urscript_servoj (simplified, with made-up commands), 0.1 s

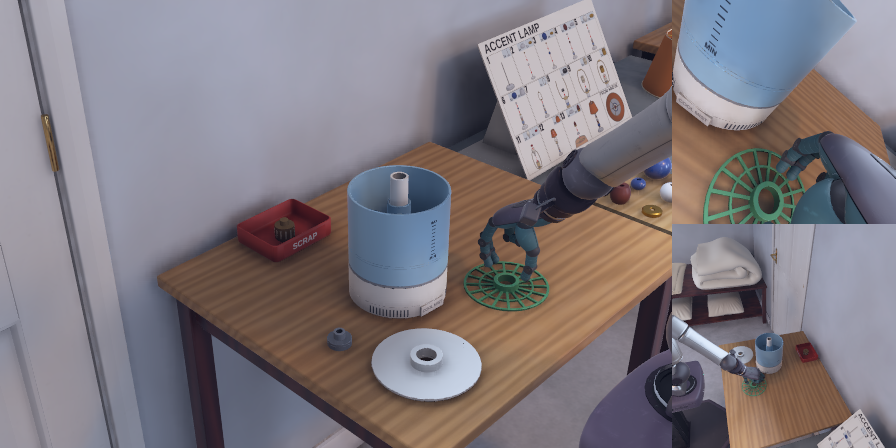R joints -1 3 -20 131 51 16 -65, 428 -72 42, 0 0 -100, 100 0 0, 52, tips 15 14 124, 24 80 125, 7 80 125, -10 40 66, -21 40 59. Torso joints 488. Base. Camera -273 967 867, 63 -59 -52, -69 -72 -2
servoj([-0.0148, 0.0522, -0.3549, 2.2910, 0.8913, 0.2828, -1.1332])
rq_move(118)
set_thumb([0.015, 0.014, 0.124])
set_index([0.024, 0.080, 0.125])
set_middle([0.007, 0.080, 0.125])
set_ring([-0.010, 0.040, 0.066])
set_little([-0.021, 0.040, 0.059])
set_torso([0.488])
set_base([0.000, 0.000, 0.0000])

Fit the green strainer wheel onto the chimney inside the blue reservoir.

servoj([-0.0106, 0.0588, -0.3507, 2.2931, 0.9188, 0.2789, -1.1602])
set_thumb([0.015, 0.013, 0.124])
set_index([0.024, 0.081, 0.125])
